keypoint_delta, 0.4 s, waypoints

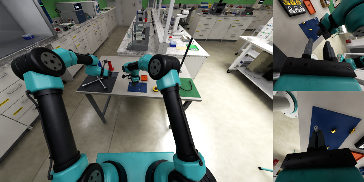R -24 606 631, -8 98 -16, -30 13 94, 4. L -186 494 637, 87 45 21, 46 -57 -68, 32. Camera 1500, 0 74 68, 100 0 0

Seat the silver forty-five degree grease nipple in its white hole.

R550516537386429436394440425 L535501513
